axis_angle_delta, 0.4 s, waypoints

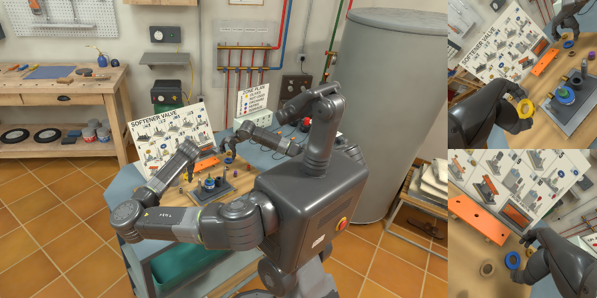R 607 -209 58, 0 -1 -100, 100 5 0, 61, tips 15 8 124, 24 85 126, 6 85 125, -10 40 66, -22 39 59. L 487 101 149, 1 0 -100, -95 30 0, 38, tips 15 -16 124, 24 -69 126, 6 -69 125, -9 -41 57, -21 -41 52. Base. Camera -308 538 908, 65 -51 -57, -60 -80 3

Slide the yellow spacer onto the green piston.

right position: 0.0 -0.1 0.0; gripper: 6.2; thumb: 0.0 0.0 0.0; index: 0.0 -0.1 0.0; middle: 0.0 0.0 0.0; ring: 0.0 -0.1 -0.1; little: 0.0 0.0 0.0
left position: -2.5 -8.0 3.1; rotation: 0.01 0.05 -1.00 8.4; gripper: 2.3; thumb: 0.1 -1.3 -0.1; index: -0.1 0.7 -0.1; middle: 0.0 0.6 -0.1; ring: -0.1 -0.1 -0.1; little: 0.0 -0.1 -0.1
base: 0.0 0.0 0.0
